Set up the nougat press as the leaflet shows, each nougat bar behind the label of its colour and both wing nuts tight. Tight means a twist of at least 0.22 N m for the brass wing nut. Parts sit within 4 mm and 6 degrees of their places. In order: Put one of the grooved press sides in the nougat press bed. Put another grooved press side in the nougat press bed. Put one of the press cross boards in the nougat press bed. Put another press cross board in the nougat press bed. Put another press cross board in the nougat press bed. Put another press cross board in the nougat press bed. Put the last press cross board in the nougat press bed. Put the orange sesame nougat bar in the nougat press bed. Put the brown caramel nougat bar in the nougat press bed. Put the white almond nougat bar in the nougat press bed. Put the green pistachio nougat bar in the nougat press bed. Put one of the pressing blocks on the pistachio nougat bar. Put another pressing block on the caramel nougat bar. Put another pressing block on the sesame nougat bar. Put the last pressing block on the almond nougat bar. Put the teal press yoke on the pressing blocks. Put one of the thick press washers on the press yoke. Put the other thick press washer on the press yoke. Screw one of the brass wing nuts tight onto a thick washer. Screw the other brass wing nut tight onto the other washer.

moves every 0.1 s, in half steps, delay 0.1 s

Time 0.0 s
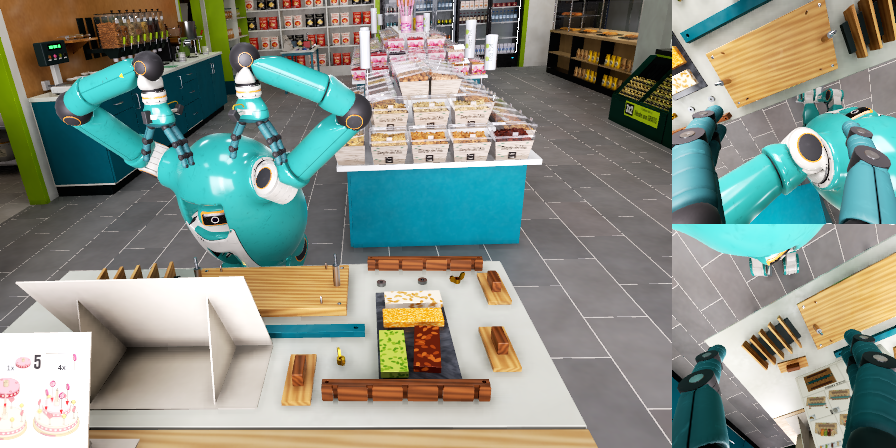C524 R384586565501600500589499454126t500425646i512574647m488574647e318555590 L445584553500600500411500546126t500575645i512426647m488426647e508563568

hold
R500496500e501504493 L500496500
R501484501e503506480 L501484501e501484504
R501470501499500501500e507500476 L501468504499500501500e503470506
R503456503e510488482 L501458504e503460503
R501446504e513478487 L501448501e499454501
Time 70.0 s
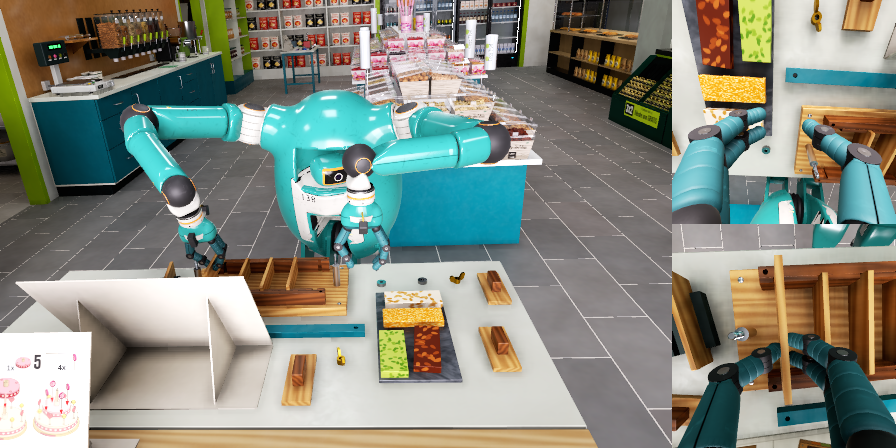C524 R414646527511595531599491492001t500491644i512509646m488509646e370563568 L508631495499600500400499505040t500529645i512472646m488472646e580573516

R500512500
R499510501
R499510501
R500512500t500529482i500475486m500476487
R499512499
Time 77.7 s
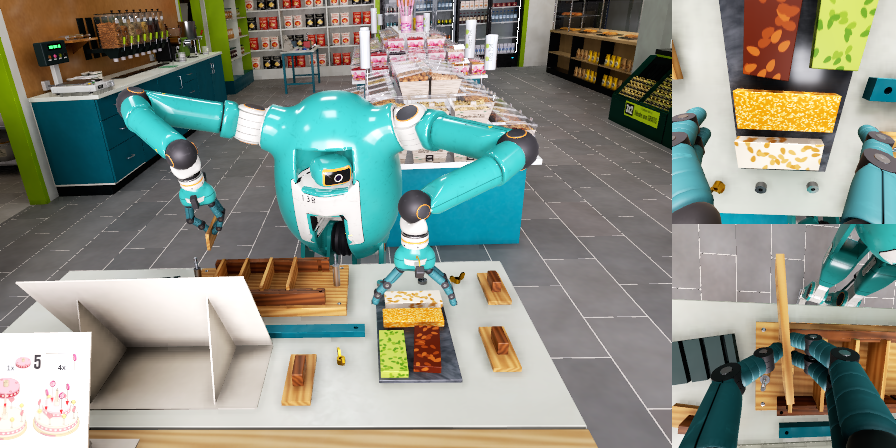C524 R412632551507595529600492502001t500493644i512511646m488511646e361555588 L536657493499600500400499504126t500589637i512413638m488413638e600582528

R601510465500504497500
R598512462501504499500
R596508458499504499500
R596510458499504499500t500529481i500475486e567508422
R595512456500504500500e574506427
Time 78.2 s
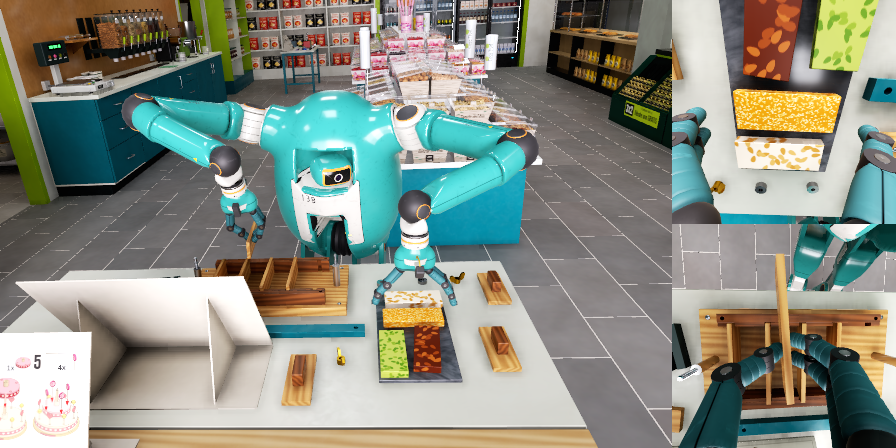C524 R440635542509595530600491498001t500493644i512511646m488511646e375556563 L536657493499600500400499504126t500589637i512413638m488413638e600582528

R595512456500504500500e577510432
R595514456499504499500e578516439
R595516456499504499500e579518447
R591518458499504499500e581520454
R582524464499504499500e575522462
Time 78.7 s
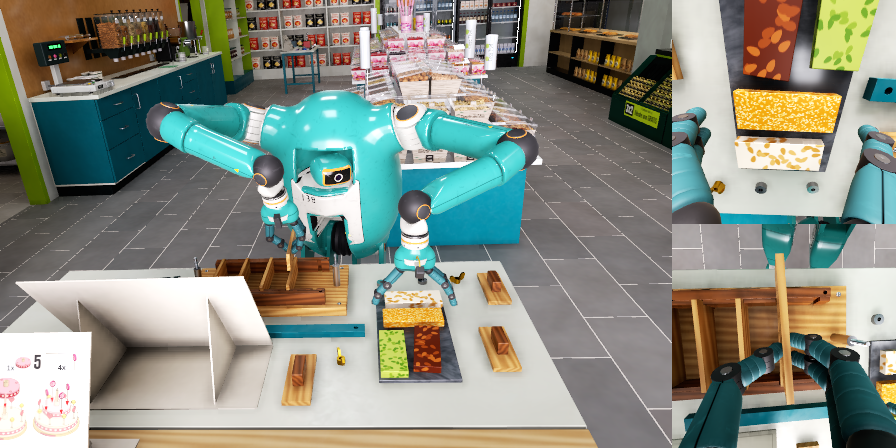C524 R466638530510595530599491495001t500493644i512511646m488511646e397559545 L536657493499600500400499504126t500589637i512413638m488413638e600582528

R555528476e554524475
R530532487497502500500
R510520496
R501506499
hold
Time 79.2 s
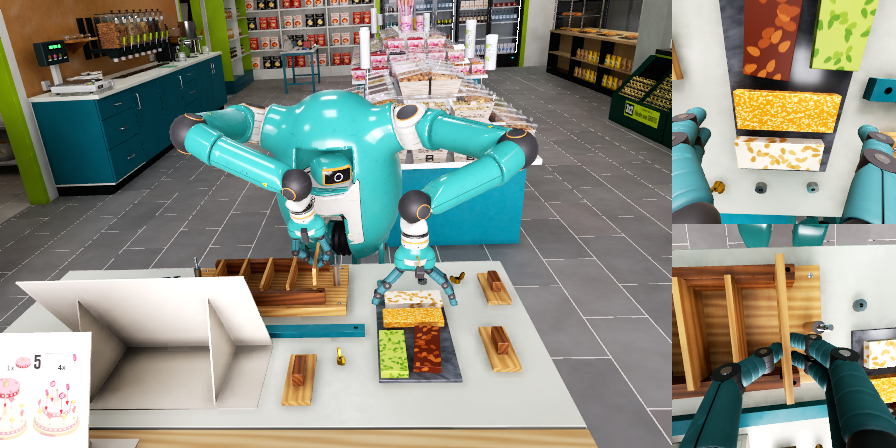C524 R480645524511595529599491492001t500493644i512511646m488511646e410565539 L536657493499600500400499504126t500589637i512413638m488413638e600582528

hold
R499500501503500506500
R499500501506500511500
R500500500507500516500
R497500500507502518500
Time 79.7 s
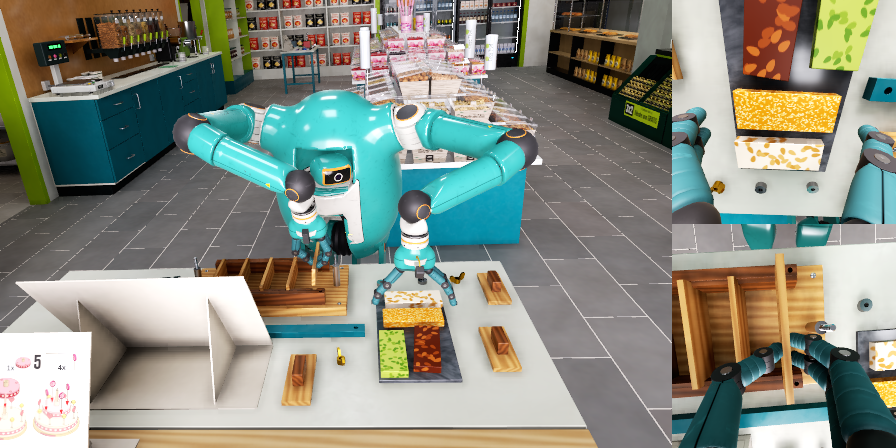C524 R479645525505595531600497492001t500493644i512511646m488511646e412565538 L536657493499600500400499504126t500589637i512413638m488413638e600582528

R499500501506502517500
R499500501504500513500
R500500500503500506500
R500500500501500501500
hold
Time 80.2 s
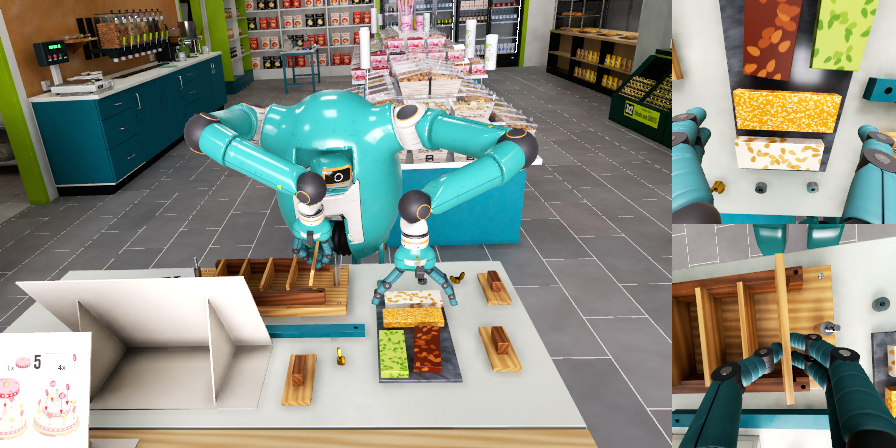C524 R479645525495594535599508491001t500493644i512511646m488511646e419565537 L536657493499600500400499504126t500589637i512413638m488413638e600582528

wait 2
R500504500497500500500
R500510503494500500500
R500512503494500500500
R499510501t500528482
R500510500
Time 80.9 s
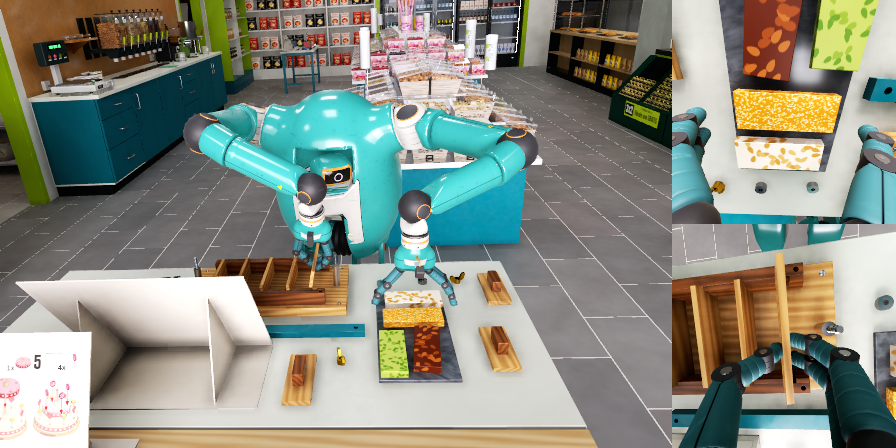C524 R479647525495595532599508491001t500493644i512511646m488511646e419565537 L536657493499600500400499504126t500589637i512413638m488413638e600582528

R500512500
R500514500
R500500500
hold
hold
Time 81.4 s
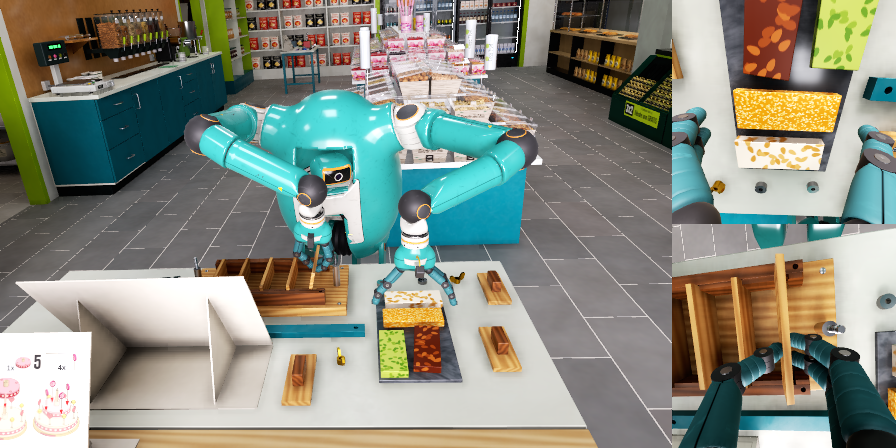C524 R479648525495595532599508491001t500492644i512511646m488511646e419566537 L536657493499600500400499504126t500589637i512413638m488413638e600582528

hold
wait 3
R499504501
R499510501
R499514501
R500500500
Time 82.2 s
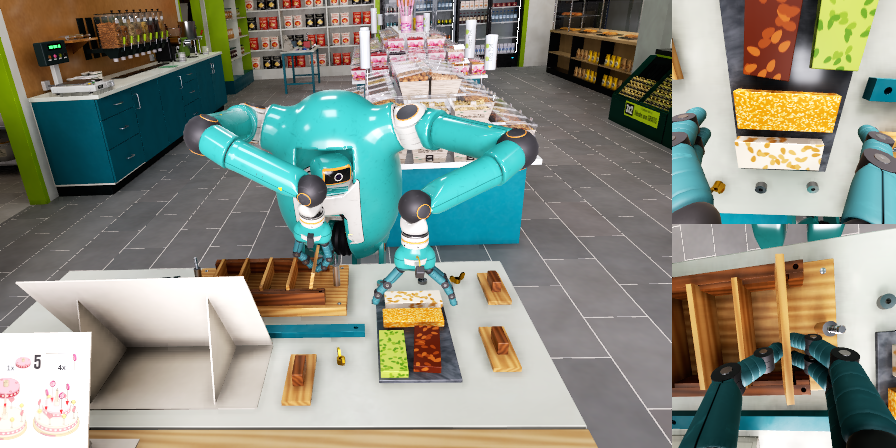C524 R479648525495595532599508491001t500493644i512511646m488511646e419566537 L536657493499600500400499504126t500589637i512413638m488413638e600582528

hold
hold
hold
L500498500
hold
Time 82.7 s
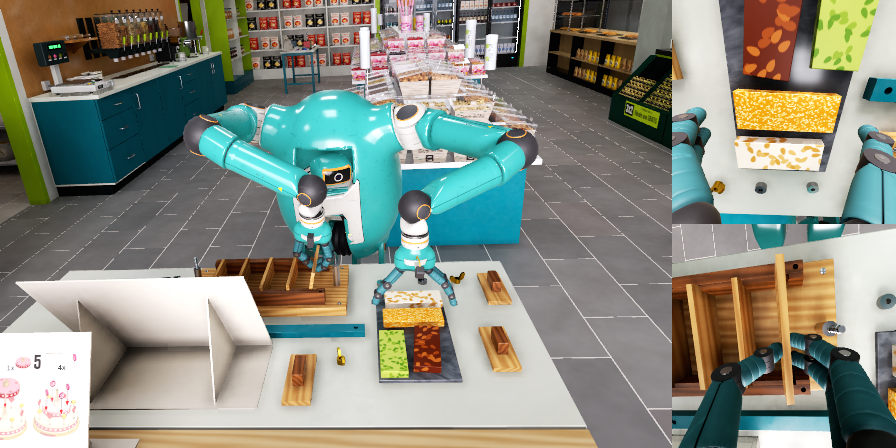C524 R479648525495595532599508491001t500492644i512511646m488511646e419566537 L536657493499600500400499504126t500589637i512413638m488413638e600582528

hold
R499504501
R499508501i500474486
R497514500
R497518500
R500500500
Rt500529480i500476487
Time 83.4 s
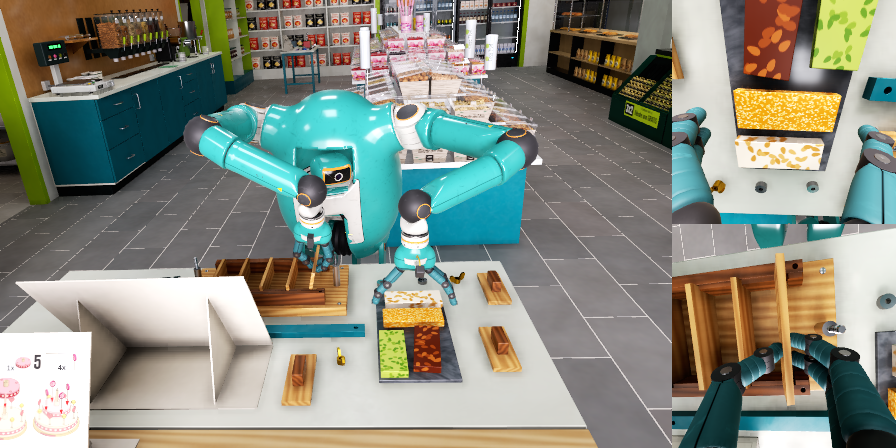C524 R479648525496595532599508491001t500493644i512511646m488511646e419566537 L536657493499600500400499504126t500589637i512413638m488413638e600582528

hold
hold
hold
hold
R497498500499500493500
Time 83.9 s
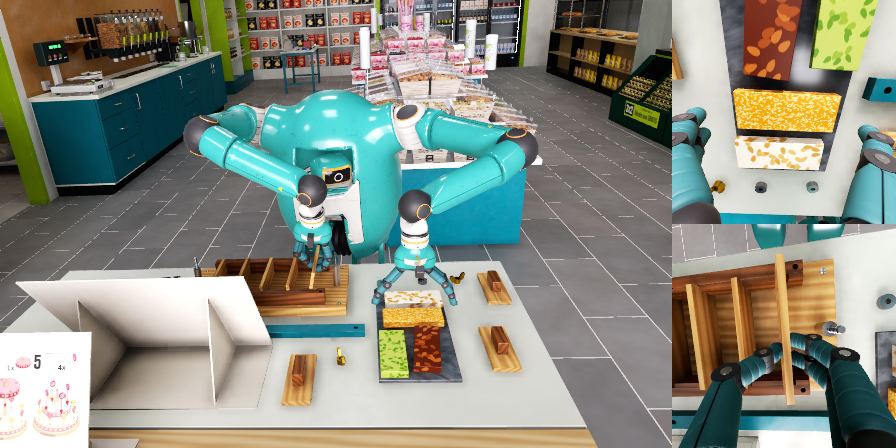C524 R479648525495595532599508491001t500493644i512511646m488511646e419566537 L536657493499600500400499504126t500589637i512413638m488413638e600582528

R497494500499500484500 L500500500
R497492500500498480500
R497492500500500477500
R500494500499500479500
R499496499499500484500
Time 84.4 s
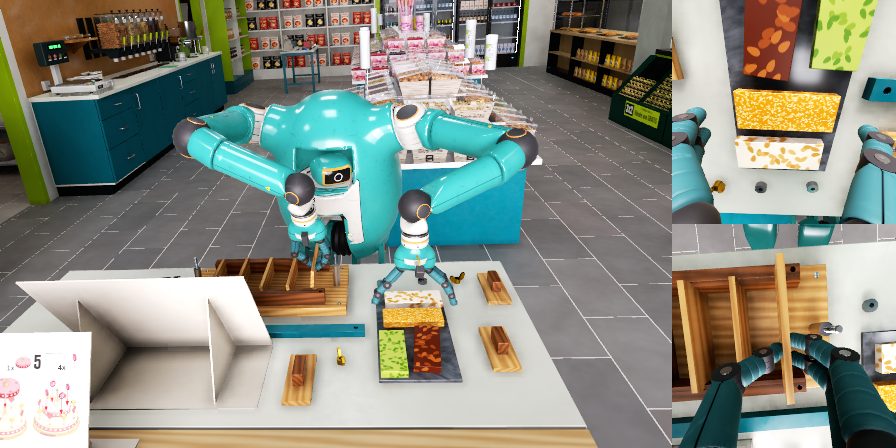C524 R479647525508595531599494492001t500493644i512511646m488511646e410568539 L536657493499600500400499504126t500589637i512413638m488413638e600582528

R500500500500500492500
R500500500
hold
hold
hold
R501504501499500501500
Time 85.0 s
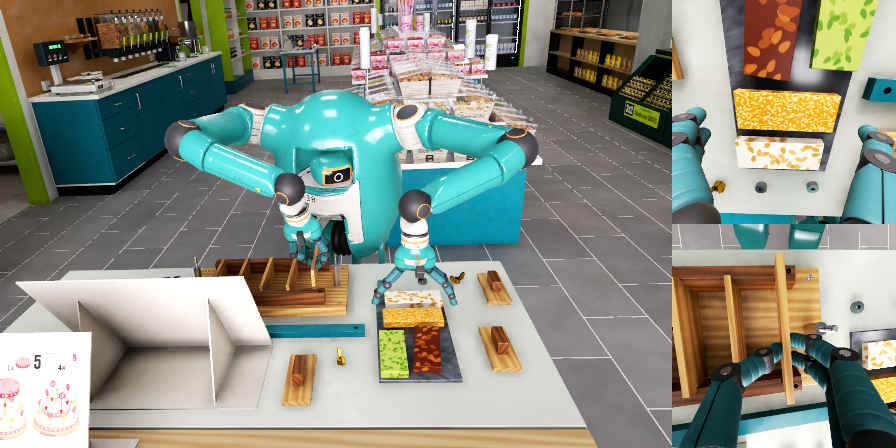C524 R479646525516594531599486492001t500493644i512511646m488511646e406569540 L536657493499600500400499504126t500589637i512413638m488413638e600582528

R503510503497502503500
R501512501
R500510500
R500510500
R500512500
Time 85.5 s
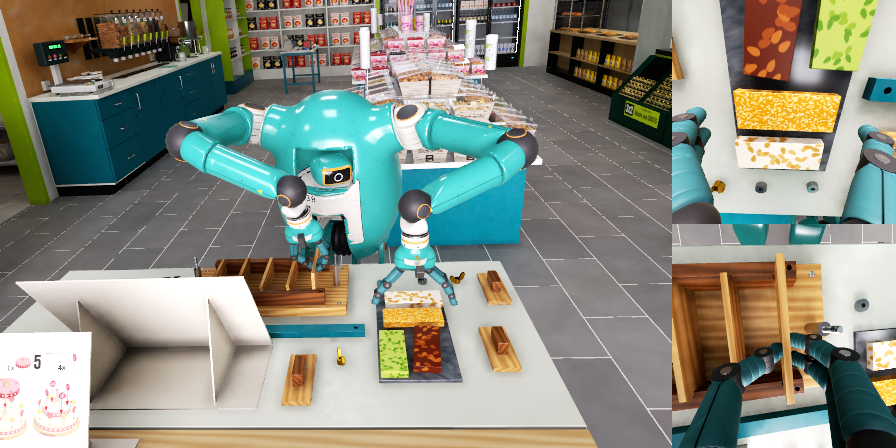C524 R479648525515594529599487491001t500493644i512511646m488511646e407570540 L536657493499600500400499504126t500589637i512413638m488413638e600582528

R500512500e503500500
R500512500
R500510500
R500512500
R500512500499500499500
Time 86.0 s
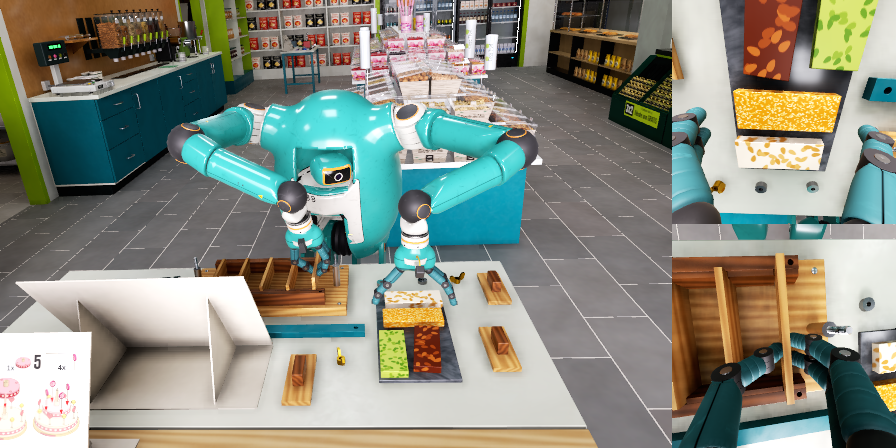C524 R479652525515594529599487491001t500493644i512511646m488511646e407571539 L536657493499600500400499504126t500589637i512413638m488413638e600582528

R500512500
R500510500
R500510500
R500512500
R500512500
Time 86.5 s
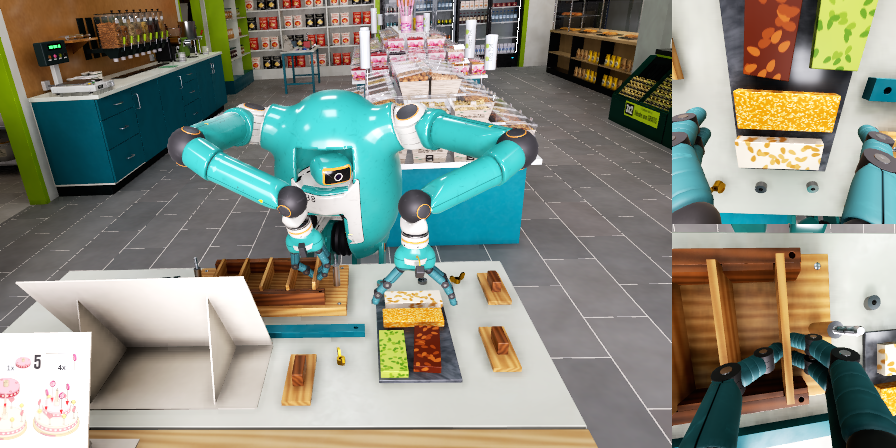C524 R479655525515595529599487491001t500493644i512511646m488511646e407573539 L536657493499600500400499504126t500589637i512413638m488413638e600582528

R500512500
R500508500
R500504500
hold
hold
Rt500517491i500486494m500485494 L496512499t500493505i500506504m500503503
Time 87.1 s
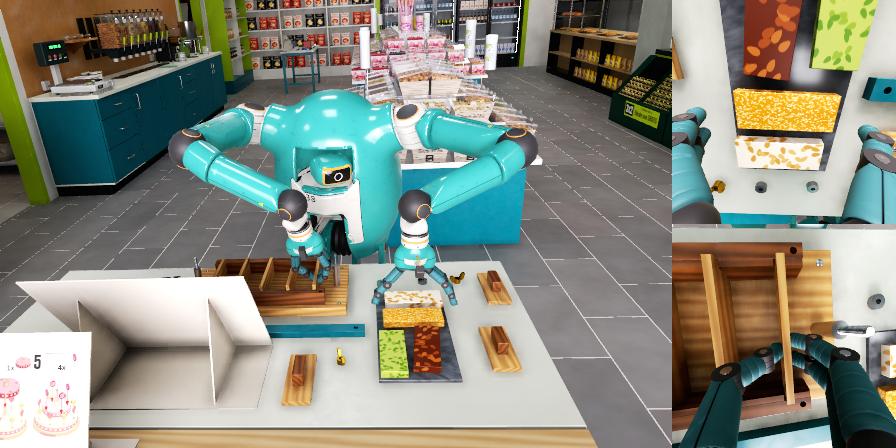C524 R479656525515595529599487491001t500493644i512511646m488511646e407574539 L536657493499600500400499504126t500589637i512413638m488413638e600582528

R500502500t500502500i500498500m500498500 L493524499
R500500500t500499500i500501500m500501500 L494532497499500499500t500493504i500506504m500505503
R500496500t500498500i500502500m500502500 L497534497t500493504i500506504m500507504
R497474500501504501500t500497499i500503499m500503499 L500528500i500506504
R486452497501510501500t500492500i500507500m500507500 L500520500i500506504m500504503
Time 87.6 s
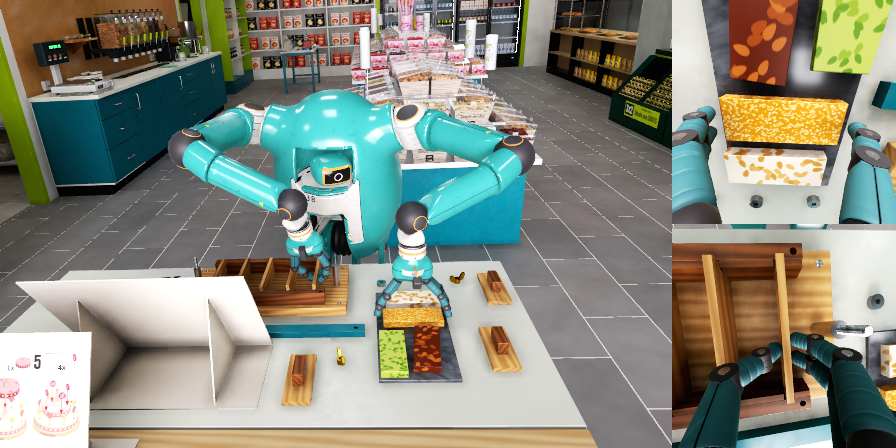C524 R479656525515594529599487491007t500490645i512514646m488513646e407574539 L535664492500600500400500504126t500579643i512420644m488419642e598585527

R453446490501528504500t500490500e459456521 L499510501t500497501i500508502m500504502
R421454486503544508500t500493501i500503501e438454534 Lt500501499i500504501m500505503
R402462481504550510500m500501500e428462541 Lm500505502
R397470478504552510500e429470545 Lt500501499i500499500m500505502
R395474480504554510500t500499500e435472548 Lt500491504i500504502
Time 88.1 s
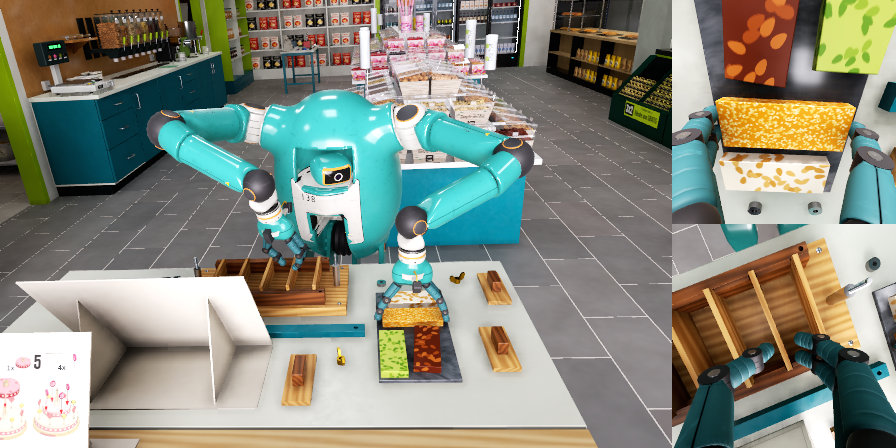C524 R461643521519595525590494458022t500480645i512519647m488520647e394564546 L535666492500600500400500504126t500579643i512424645m488424645e598587527

R394472478503554511500e442472552 Lt500475508i500517505m500515505
R395476480501552513500e450476549 Lt500461509i500528507m500527507
R394478478500552514500e457476548 Lt500458507i500531507m500531507
R394480478500552514500i500501500e463478545 L501498501t500456507i500534507m500534507
R395476477499552516500 L501488501
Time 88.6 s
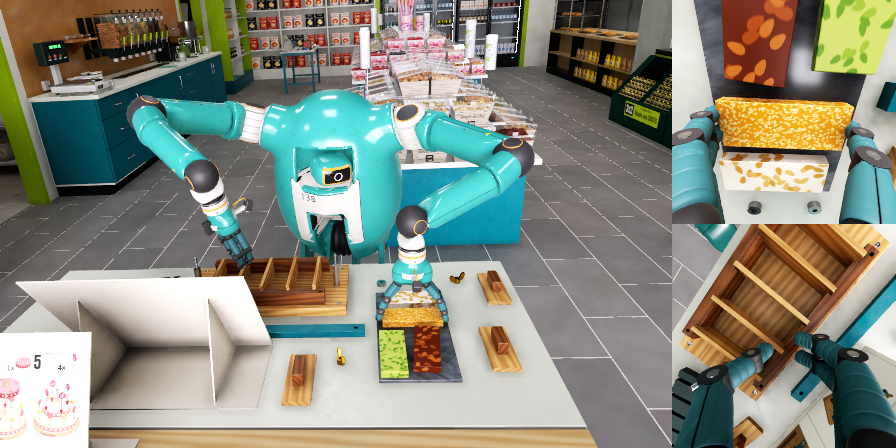C524 R435637515519597518562502421023t500479645i512519647m488519647e378557560 L535666492499600500400499505126t500576645i512425646m488425646e598587527

R397478478499552516500 L497468500501490499500
R395478480497552517500 L490448499500478500500
R395480480497552517500 L469436503499462499500
R394482478494552517500e486486528 L443434508500448500500
R398488480494548517500e490486521 L424448511500442500500
